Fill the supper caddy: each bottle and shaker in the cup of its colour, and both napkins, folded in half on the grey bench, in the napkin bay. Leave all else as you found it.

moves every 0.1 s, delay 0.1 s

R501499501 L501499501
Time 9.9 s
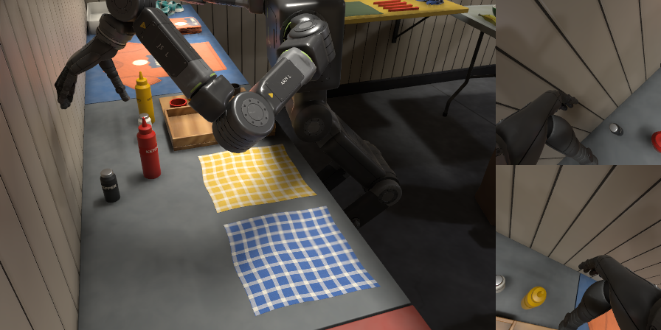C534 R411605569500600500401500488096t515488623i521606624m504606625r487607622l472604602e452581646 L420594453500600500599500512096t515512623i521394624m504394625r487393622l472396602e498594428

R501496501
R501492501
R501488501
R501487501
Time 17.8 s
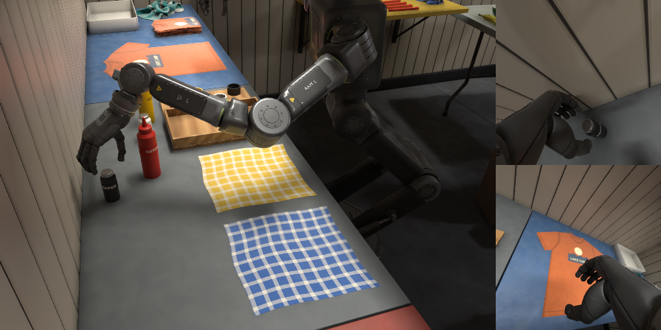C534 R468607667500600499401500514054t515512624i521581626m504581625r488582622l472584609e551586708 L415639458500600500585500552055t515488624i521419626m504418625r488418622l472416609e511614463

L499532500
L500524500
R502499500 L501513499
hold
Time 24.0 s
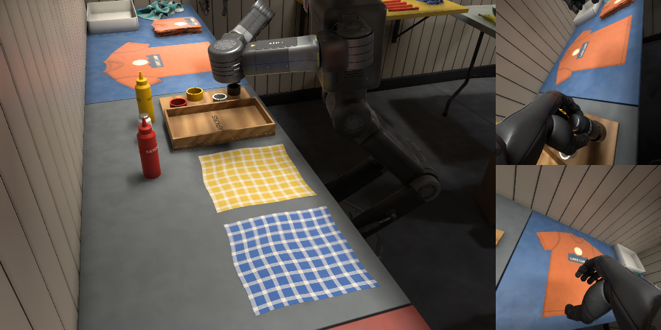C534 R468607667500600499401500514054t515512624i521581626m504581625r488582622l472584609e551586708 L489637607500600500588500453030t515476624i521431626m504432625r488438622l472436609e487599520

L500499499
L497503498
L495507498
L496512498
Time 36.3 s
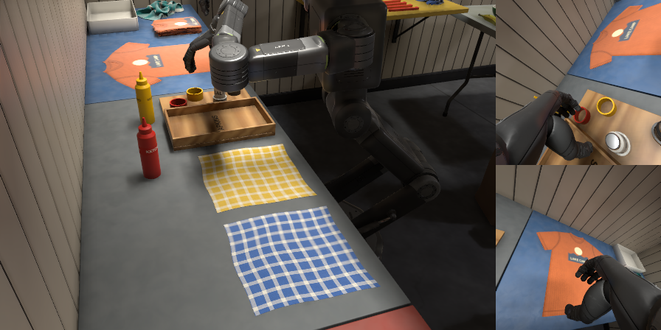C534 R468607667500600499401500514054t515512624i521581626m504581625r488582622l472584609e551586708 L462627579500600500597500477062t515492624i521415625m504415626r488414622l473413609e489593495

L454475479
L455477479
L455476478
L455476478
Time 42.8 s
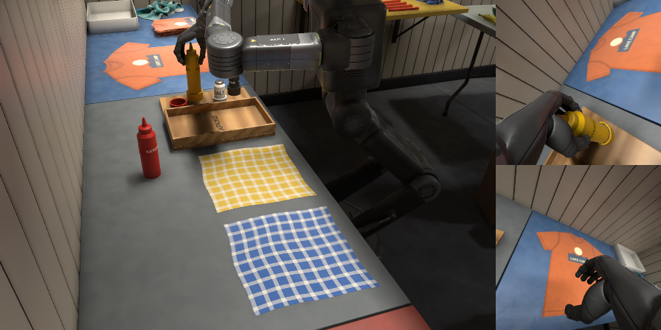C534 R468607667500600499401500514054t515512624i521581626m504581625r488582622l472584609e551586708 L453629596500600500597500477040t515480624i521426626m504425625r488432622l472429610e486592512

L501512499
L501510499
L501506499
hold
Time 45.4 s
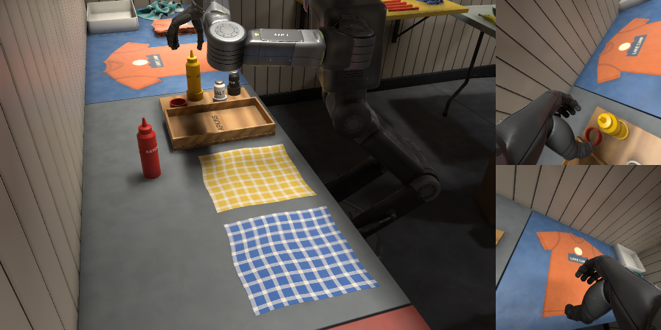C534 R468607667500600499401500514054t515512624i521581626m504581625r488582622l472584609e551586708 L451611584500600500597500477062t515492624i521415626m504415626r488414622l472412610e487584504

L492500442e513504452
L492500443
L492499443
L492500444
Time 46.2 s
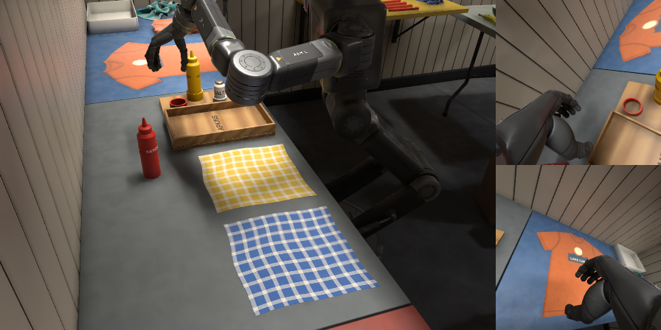C534 R468607667500600499401500514054t515512624i521581626m504581625r488582622l472584609e551587708 L444612539500600500597500477062t515492624i521415626m504415626r488414622l472412610e501589469

L492499443
L492500443
L491500443
L491500443
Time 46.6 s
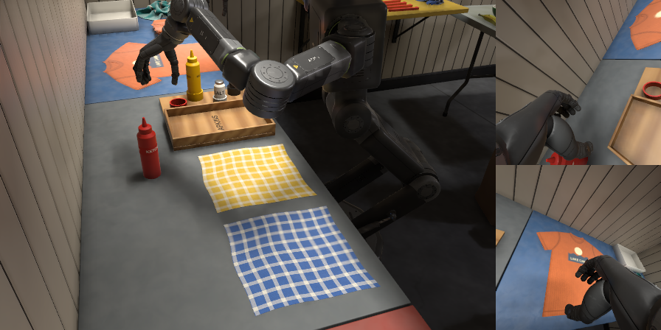C534 R468607667500600499401500514054t515512624i521581626m504581625r488582622l472584609e552586708 L440612517500600500597500477062t515492624i521415626m504415626r488414622l472412610e511590456

L491500443
L492500445e522499483
L493499449
L494499459
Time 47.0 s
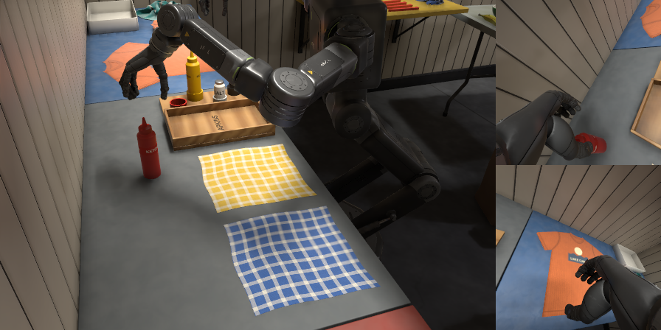C534 R468607667500600499401500514054t515512624i521581626m504581625r488582622l472584609e552586708 L437612495500600500597500477062t515492624i521415626m504415626r488414622l472412610e520591449

L496499472
L498500485
hold
hold
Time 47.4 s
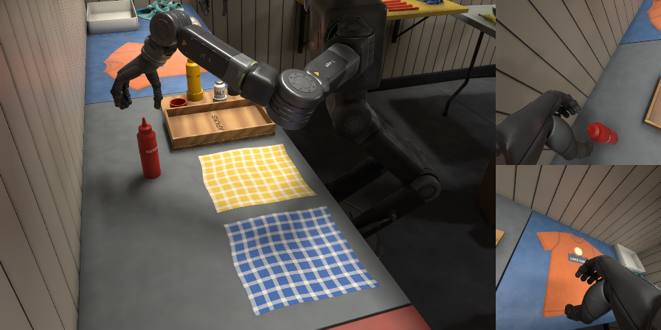C534 R468607667500600500401500514054t515512624i521581626m504581625r488582622l472584609e552586708 L435612485500600500597500477062t515492624i521415626m504415626r488414622l472412610e524591446

hold
L501499500
hold
hold
L501499501
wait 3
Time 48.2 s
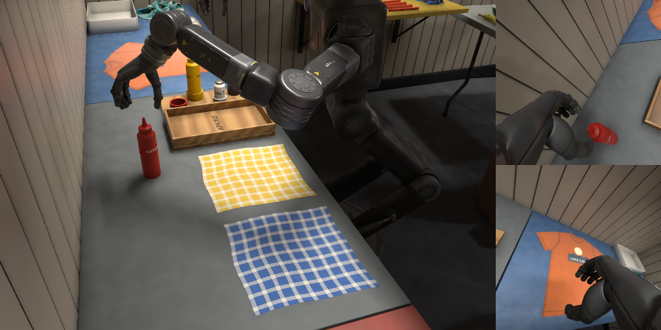C534 R468607667500600500401500514054t515512624i521581626m504581625r488582622l472584609e552586708 L435612485500600500597500477062t515492624i521415626m504415626r488414622l472412610e524591446

L501508499
L501519499
L501531498
L501537498
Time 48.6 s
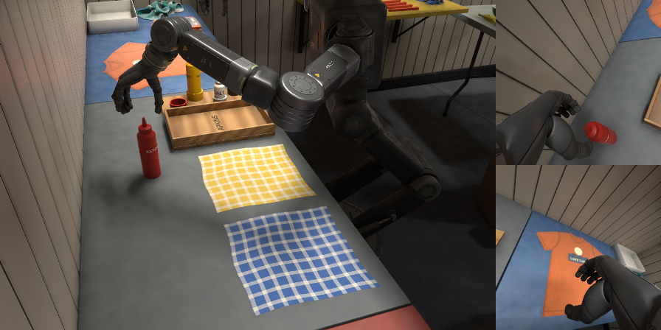C534 R468607667500600499401500514054t515512624i521581626m504581625r488582622l472584609e552586708 L435617485500600500597500477062t515492624i521415626m504415626r488414622l472412610e525592446

L501541498
L501540499
L501534499
L501526499
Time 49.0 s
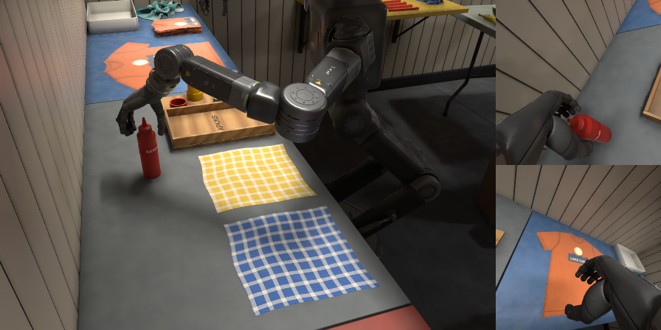C534 R468607667500600500401500514054t515512624i521581626m504581625r488582622l472584609e552586708 L435633485500600500597500477062t515492624i521415626m504415626r488414622l472412610e527598445

L500514499e502501499
hold
L500499500
hold
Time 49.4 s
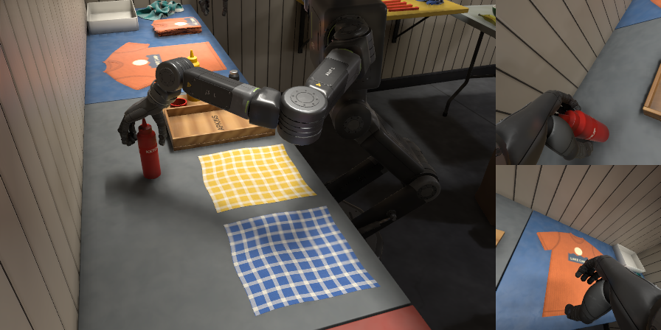C534 R468607667500600500401500514054t515512624i521581626m504581625r488582622l472584609e552586708 L435638484500600500597500477062t515492624i521415626m504415626r488414622l472412610e528599445

hold
Lt500494500i500504500m500505500r500505500l500504500
hold
Li500504500m500505500r500505500l500503499
Lt500496500i500505500m500505500r500505500l500503499
Lt500496500i500505500m500505500r500505500l500504500
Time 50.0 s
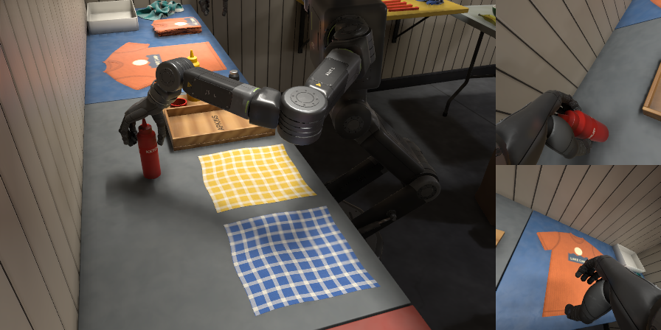C534 R468607667500600500401500514054t515512624i521581626m504581625r488582622l472584609e552586708 L435638485500600500597500477053t515487624i521419626m504420626r488419622l472417609e528599445

Lt500496500i500505500m500505500r500505500l500506500
Lt500496500i500506500m500506500r500506500l500506500
Lt500496500i500506500m500501500r500506500l500505500
Lt500495499i500503499m500501499l500505500
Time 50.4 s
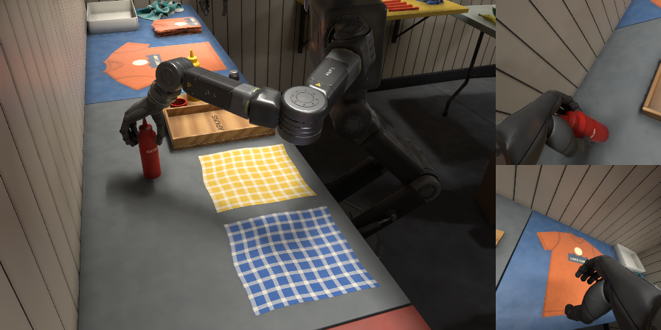C534 R468607667500600500401500514054t515512624i521581626m504581625r488582622l472584609e552586708 L435638485500600500597500477044t515484625i521425626m504425626r488427622l472424609e528599445

Lt501484497i500507498m500504498
Lt502475494i500512497m500507498
Lt502474493i500514497m500508498
L501493499t502474494i499516497m500510498r500502500l500502500
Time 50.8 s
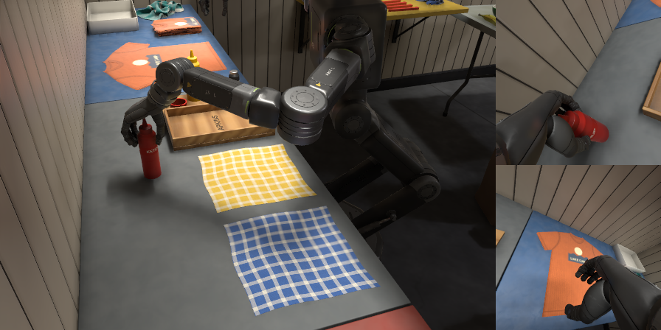C534 R468607667500600500401500514054t515512624i521581626m504581625r488582622l472584609e552586708 L435638485500600500597500477041t516481624i521425625m504425625r488430622l472428609e528599445

L501484499
L501470504
L501458513t501475493
L503458528
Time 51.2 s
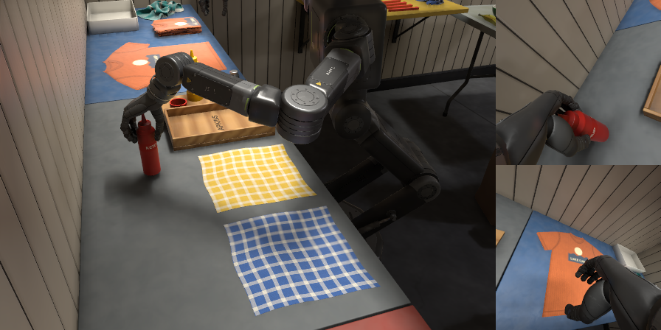C534 R468607667500600500401500514054t515512624i521581626m504581625r488582622l472584609e552586708 L435634485500600500597500477040t516480624i521425625m503425626r488431622l472430609e528598445

L504470544
L505485555
L505493560e474497519
L506496560e473497522
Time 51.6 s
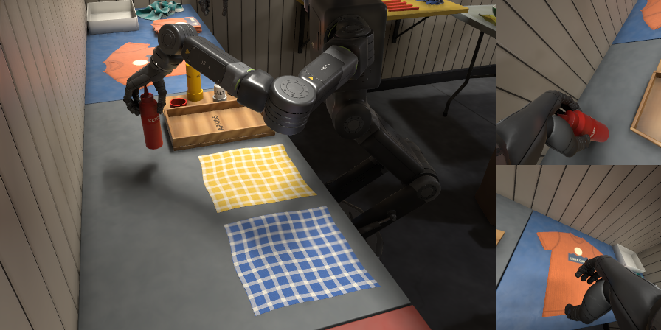C534 R468607667500600500401500514054t515512624i521581626m504581625r488582622l472584609e552586708 L436621503500600500597500477040t516480624i521425625m503425626r488432622l472430609e518595451

L506497560e472497524
L506496560
L506497560
L506496559
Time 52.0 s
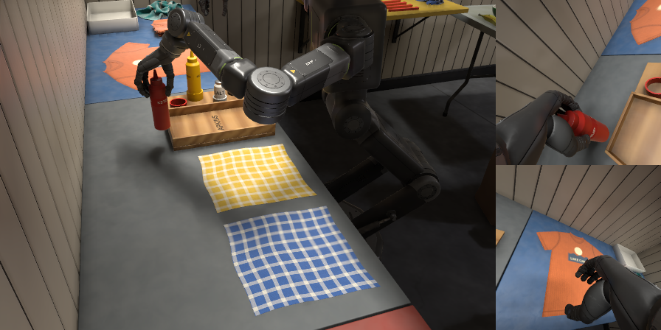C534 R468607667500600500401500514054t515512624i521581626m504581625r488582622l472584609e552587708 L438621524500600500597500477040t516479624i521425625m503425626r488432622l472430609e509594459

L506496560
L506496560
L506496560e475493544
L506498558e478493545
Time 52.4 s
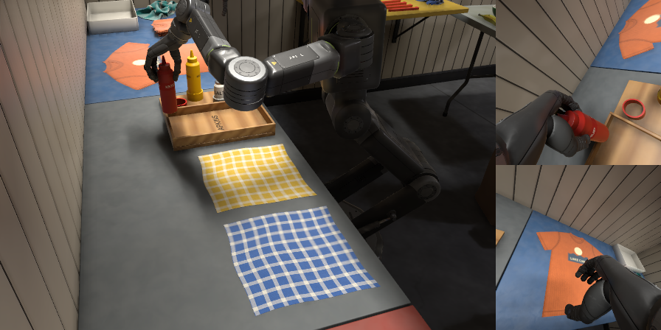C534 R468607667500600500401500514054t515512624i521581626m504581625r488582622l472584609e551587708 L440620548500600500597500477040t516479624i521425625m503425626r488432622l472430609e498594474

L505498556e481494546
L505503547t500475493i500517496e486499539
L504507533
L503508517
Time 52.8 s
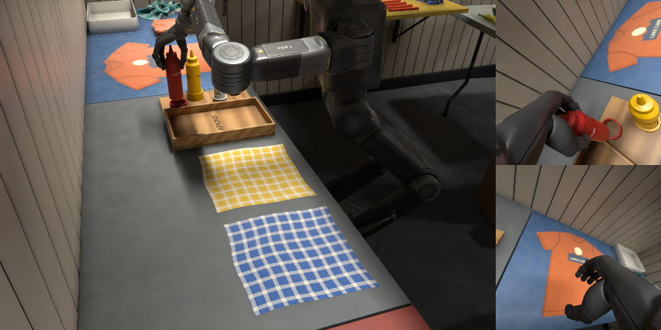C534 R468607667500600499401500514054t515512624i521581626m504581625r488582622l472584609e552586708 L441621570500600500597500477040t516479624i521425625m503425626r488432622l472430609e490591491

L502504506
hold
hold
hold
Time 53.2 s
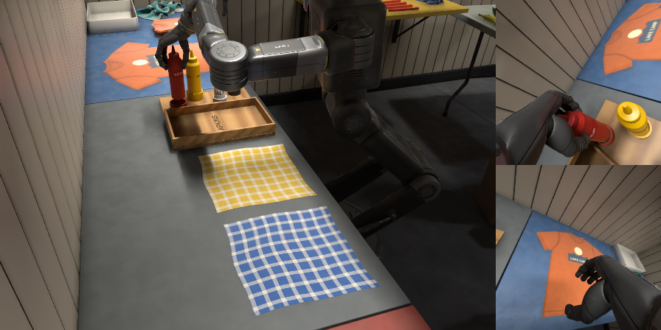C534 R468607667500600500401500514054t515512624i521581626m504581625r488582622l472584609e551586708 L442623575500600500597500477040t515479624i521425625m503425626r488432622l472430609e489593495

hold
Lm501511497
L501498498
hold
hold
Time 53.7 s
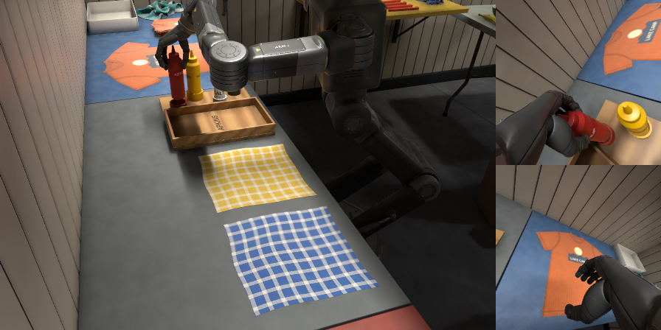C534 R468607667500600499401500514054t515512624i521581626m504581625r488582622l472584609e552586708 L442623575500600500597500477040t515480624i521425625m504425626r488432622l472430609e489593495

hold
L500503498
L499508497
L499512497
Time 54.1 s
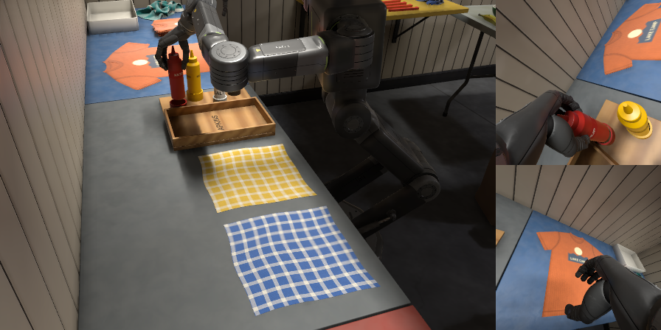C534 R468607667500600499401500514054t515512624i521581626m504581625r488582622l472584609e552586708 L442624574500600500597500477040t515480624i521425625m504425626r488432622l472430609e489593495

L500513498
L501513499
L502513499t502475494
L502513499
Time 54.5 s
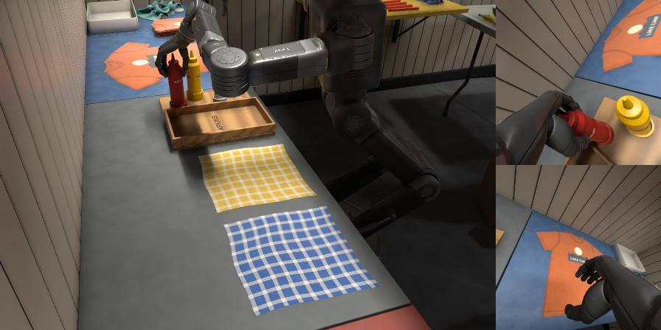C534 R468607667500600499401500514054t515512624i521581626m504581625r488582622l472584609e552586708 L441630574500600500597500477040t515480624i521425625m504425626r488432622l472430609e490596494

L501511499
L501506499
hold
hold
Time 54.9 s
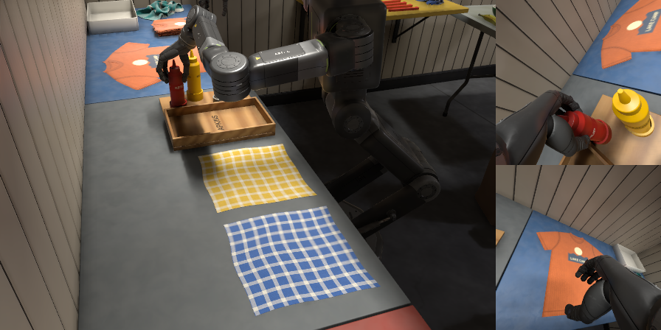C534 R468607667500600499401500514054t515512624i521581626m504581625r488582622l472584609e552586708 L441634574500600500597500477040t515480624i521425625m504425626r488432622l472430609e490599494

Rt500502500i500498500m500498500r500498500l500498500 Lt502480496i499512498m501508498
Rt500505500 Lt501493499i500504499m500503499
Rt500502500 L501497499t500501500i500499500m500499500r500499500l500499500
R501499497 Li500499500r500498500l500498500
R500499489 L501497499t499501500i500498500m500498500r500497500l500497500
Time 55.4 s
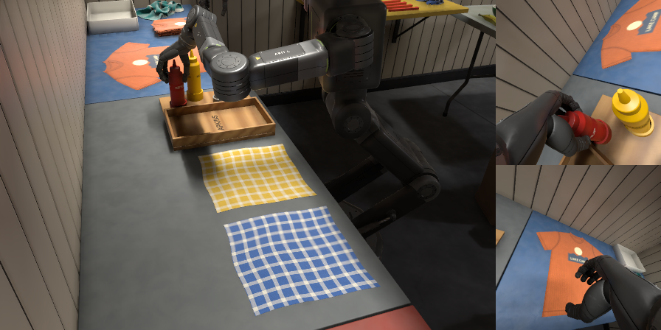C534 R468607667500600499401500514049t515515625i521580626m504580625r488580622l472582609e552586708 L441634574500600500597500477042t515482625i521424625m504425626r488431622l472430609e490599493

R499499479 L501495499t500501500i500498500m500498500r500497500l500497500
R498499464 L501488499t500506500i500495500m500495500r500493500l500493500
R497500452 L501478499i500493500m500495500r500489500l501492500
R496500443e453497486 L501464498i500495500m500497500l501493500e497478503
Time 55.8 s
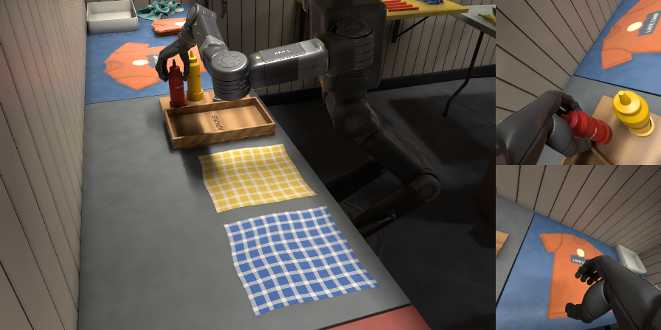C534 R467607657500600499401500514050t515515624i521580626m504580625r488580622l472582609e541587706 L441631574500600500597500477051t515486625i521420625m504420626r488425622l472423609e490597494

R496500441 L501453495t500501500i499500500l500495500e498472501
R497500440501500501500 L501452481500502501500l500497500e502475488
R497501439 L501459465500505501500i500502500e508483473
R496501438 L500476449500506500500e515494458
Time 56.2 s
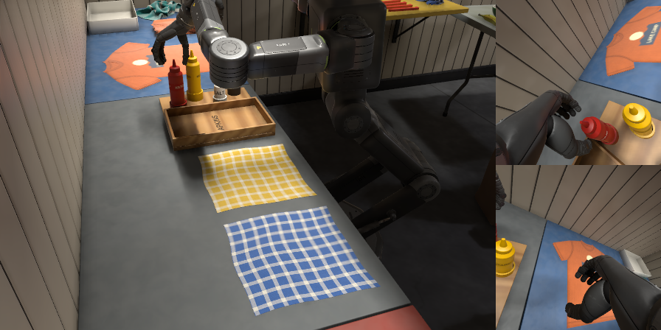C534 R465608638499600500401500515050t515515624i521580626m504580625r488580622l472582609e526585700 L441616572500600500597500476055t515488625i521418625m504418626r488418622l472417609e489589493

R496499438 L499489442501507500500
R496500439e453490457 L500498439500508500500
R496501440500499501500e461478456 L500499439500508500500
R496501440e467471456 L500498440500508501500
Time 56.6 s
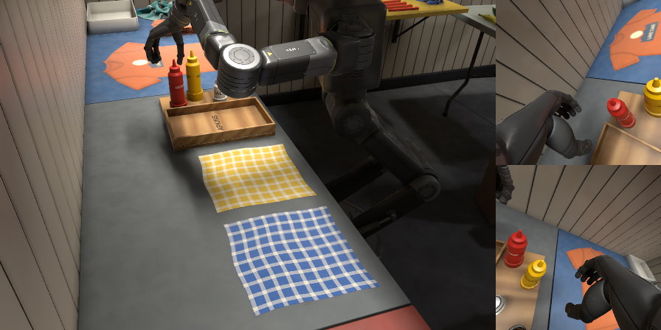C534 R464608614499600500401499514050t515515624i521580626m504580625r488580622l472582609e505583684 L441611551499600500594501467055t515488625i521418625m504418626r488418622l473417609e497589475

R497500441e472467453 L500498440500507501500
R497500441e473476448 L500498440500508501500
R496500440e476480445 L500498440500508500500
R496501441e481481444 L500498442501507500500
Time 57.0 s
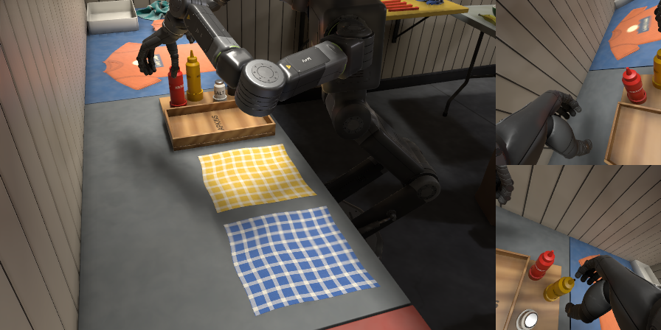C534 R462609590498600501401498514050t515515624i521580626m504580625r488580622l472582609e493571665 L441610527498600500590502457055t515488625i521418625m504418626r488418622l473417609e509591459

R496501442e485484444 L500498446500507500500
R496501444499500501500 L501498457500506501500
R497501448 L501499471500504500500
R497500459 L500499486
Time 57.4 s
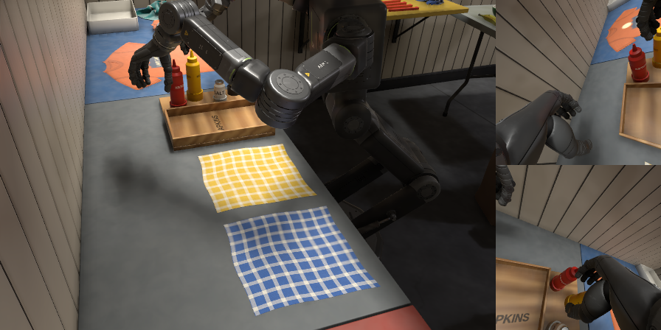C534 R460610566498600501401498514050t515515624i521580626m504580625r488580622l472582609e487565642 L440610505498600501586503449055t515488625i521418625m504418626r488418622l473417609e520592450

R498500471500500501500 L500499496
R499499486
hold
hold
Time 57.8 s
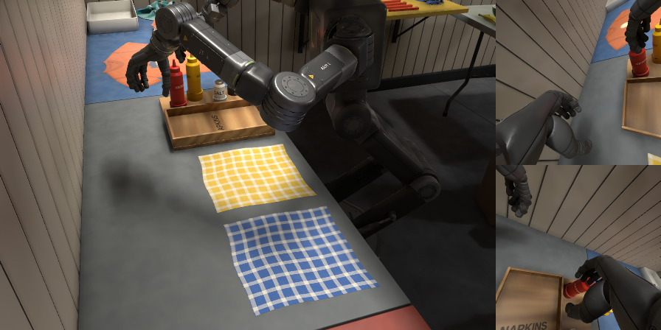C534 R459610553498600501401498514050t515515624i521580626m504580625r488580622l472582609e485565629 L440610501498600502585503448055t515488625i521418625m504418626r488418622l473417609e521593449

R502499501
hold
hold
hold
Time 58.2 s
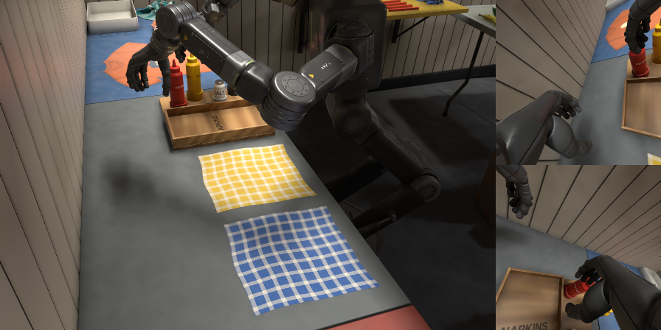C534 R459610553497600501401497514050t515515624i521580626m504580625r488580622l472582609e485565629 L440610501498600502585503448055t515488625i521418625m504418626r488418622l473417609e521593449

R501499502 L501499502
hold
hold
R501499502 L501498502
hold
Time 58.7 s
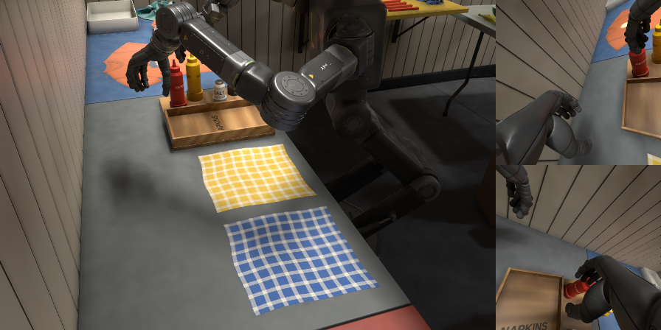C534 R459610553497600501401497514050t515515624i521580626m504580625r488580622l472582609e485565629 L440610502498600502585503448055t515488625i521418625m504418626r488418622l473417609e521593449

hold
B500502503
B499507512
B497515525
B496523539
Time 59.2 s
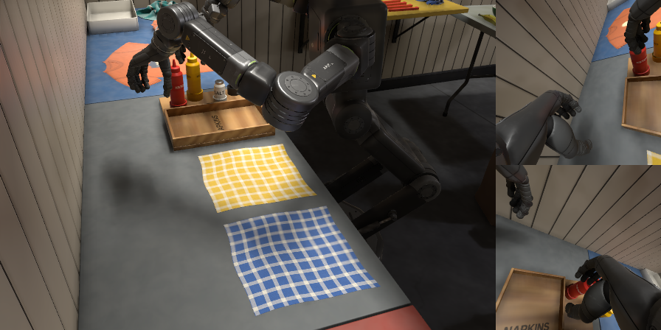C534 R459610550498600500401498512050t515515624i521580626m504580625r488580622l472582609e485565627 L442610498498600501586502450055t515488625i521418625m504418626r488418622l473417609e523593447

B494531550
B493537560
B492541568
B491544575
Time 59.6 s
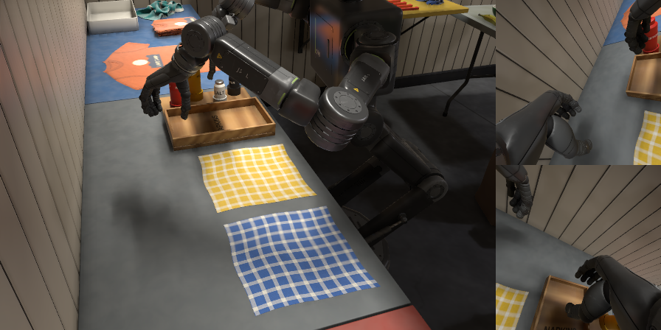C534 R468610518497600500400497496050t515515624i521580626m504580625r488580622l472582609e481565602 L458610464498600501593502463055t515488625i521418625m504418626r488418622l473417609e543593429

B490546578
B490547578
B490546576
B491543573
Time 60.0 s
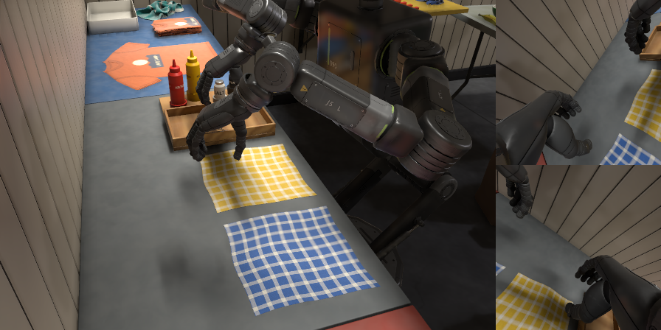C534 R488610476497600500404497474050t515515624i521580626m504580625r488580622l472582609e482565562 L491610422497600501599503485055t515488625i521418625m504418626r488418622l473417609e581593407

B492538565
B493534557
B495528546
B496520534
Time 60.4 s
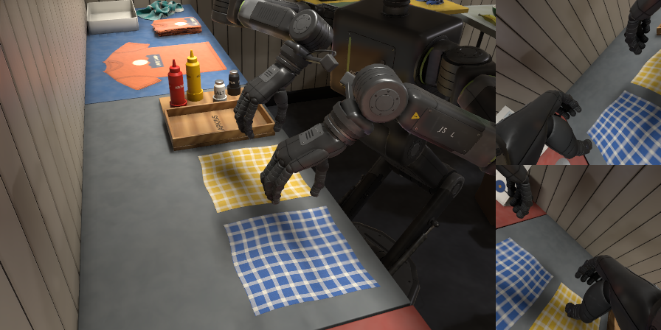C534 R511610447497600499410497457050t515515624i521580626m504580625r488580622l472582609e490565528 L525610394497600500600503504055t515488625i521418625m504418626r488418622l473417609e617593395

B498512520
hold
hold
hold
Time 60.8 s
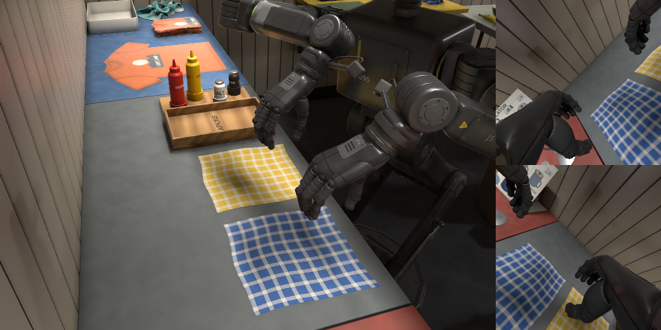C534 R519610439497600499412497452050t515515624i521580626m504580625r488580622l472582609e494565517 L535610387497600500600503509055t515488625i521418625m504418626r488418622l473417609e631593392

hold
hold
hold
hold
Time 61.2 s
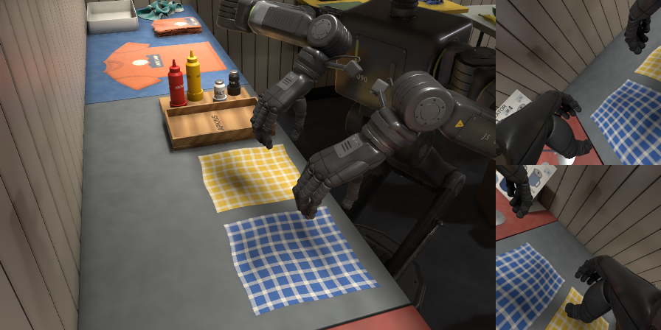C534 R519610439497600499412497452050t515515624i521580626m504580625r488580622l472582609e495565516 L534610387497600500600503509055t515488625i521418625m504418626r488418622l473417609e631593392

hold
R500507502 L499506502t500499500i500501500m500502500r500501500l500501500
R500516501 L500516501t500497500m500502499r500502500l500502500
R501530501500501500500 L500530501t501491499i500505500m500503499
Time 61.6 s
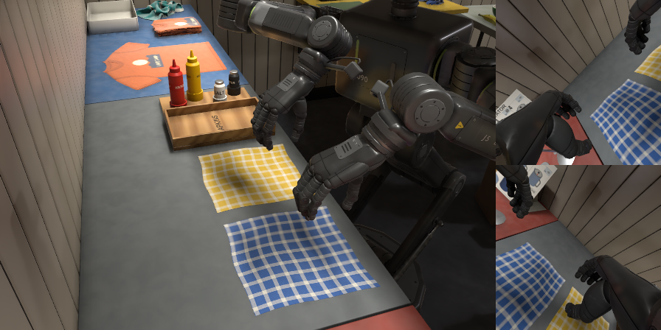C534 R518612440498600499412497452050t515515624i521580626m504580625r488580622l472582609e494565516 L534611387497600500600503509054t515488625i521419625m504419626r488418622l473417609e631593392

R500539500500502500500 L499539501t500498500i500501500
R500547501500502499500 L498547501500500499500t500501500i500501500m500500501
R500550501 L498550501m500499500
R500552501500501499500 L499552501
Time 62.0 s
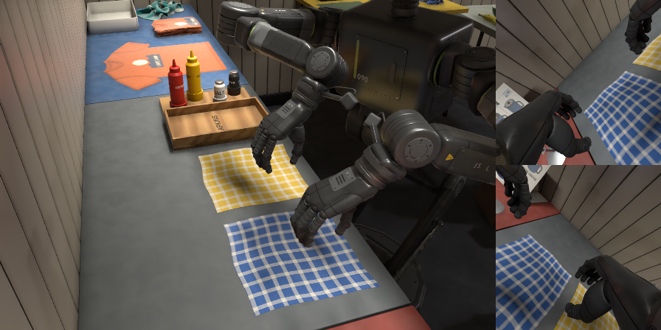C534 R518628439498600499411498454050t515515624i521580626m504580625r488580622l472582609e494573515 L534628387498600500600502509049t515485625i521421625m504421626r488420622l473418609e633599393

R500552501500502500500 L499552501e505516503
R500551501500502500500 L499552501
R500550501500502499500 L499550501499499499500
R500544500 L499544501
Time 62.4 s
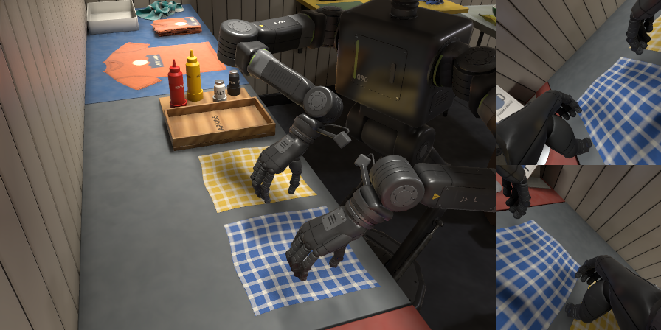C534 R518649439499600500410499456050t515515624i521580626m504580625r488580622l472582609e494584512 L533649387499600500600501509050t515485625i521421625m504420625r488420622l473418609e635605394

R500537501 L499536501
R500526501 L499525501
R500516501 L500517501
R500508501 L500508502
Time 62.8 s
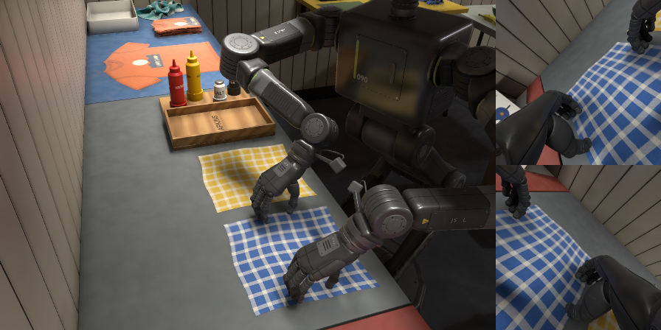C534 R518663439500600500410500457050t515515624i521580626m504580625r488580622l472582609e495593511 L533663386500600500600500510050t515485625i521421625m504420625r488420622l473418609e635611396

hold
hold
hold
R499502501t500504500i500495500m500495500r500495500l500494500 L500501500t501495500i500505500m500505500r500505500l500505500
R498501501 L499501500
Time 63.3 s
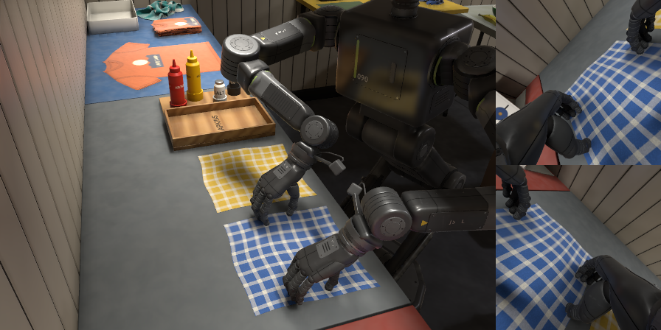C534 R518663439500600500410500457050t515514624i521580626m504579625r488580622l472582609e495594511 L533663387499600499600501510050t514486624i521421625m504420625r488420622l473418609e634612396

R497501500i500495500m500495500r500495500l500494500 L497500500i500505500m500505500r500506500l500505500
R497501500t500505500i500494500m500495500r500495500l500494500 L497500501t500499500i500506500m500505500r500506500l500505500
R497501500t500501500i500494500m500495500r500495500l500494500 L497501501i500506500r500506500l500505500
R496501500i500494500m500495500r500495500l500494500 L497501501i500506500m500504500r500506500l500505500
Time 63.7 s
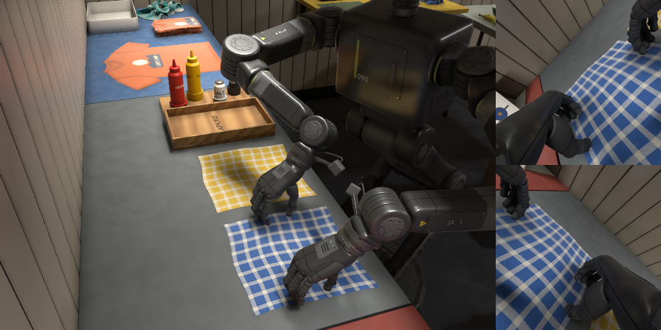C534 R518663438500600500410500457046t514514625i521573626m504576625r488574622l472575609e495593511 L532663386500600500600500510045t515486625i521426626m504426625r488427622l472425609e633612396

R496501500i500494500m500495500r500495500l500495500 L497501501i500506500m500504501r500506500l500505500
Ri500494500m500495500r500495500l500495500 L497501501t500498500i500507500m500504501r500506500l500505500
R497501501i500494500m500495500r500495500l500495500 L497501501i500507500m500505500r500506499l500505500
R497501501t501502500i500493500m500495500r500495500l500495500 L498501501i500507500m500506500r500506499l500505500
